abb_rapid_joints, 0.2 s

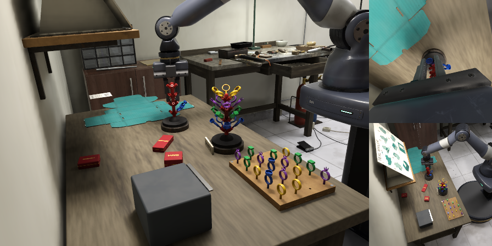R joints 31 56 63 1 61 -98, 548 -282 890, 1 2 -100, -92 40 0, 21. Torso joints 521. Base. Camera 918 552 1151, -41 -84 -36, -89 46 -6
MoveAbsJ [30.5,56.0,63.3,1.3,60.8,-97.8], vmax, fine, tool0;
g_MoveTo 21.1;
Set_torso [521.4];
Set_base [0.0,0.0,0.0];

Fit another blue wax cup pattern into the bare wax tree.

MoveAbsJ [30.2,56.1,63.5,1.3,60.4,-97.5], vmax, fine, tool0;
g_MoveTo 20.2;
